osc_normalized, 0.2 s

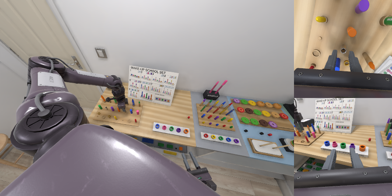R 302 -102 143, 71 67 -22, 69 -73 0, 33. L 361 434 73, -1 -1 -100, 76 65 -1, 29. Base. Head 34 53. Camera 115 43 770, 50 33 -80, 55 -83 0

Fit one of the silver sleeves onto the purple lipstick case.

[0.000, 0.000, 0.000, 0.000, 0.000, 0.000, 0.39, 0.003, 0.011, -0.022, 0.000, 0.000, 0.000, 0.48, 0.000, 0.000, 0.000, 0.000, 0.000]
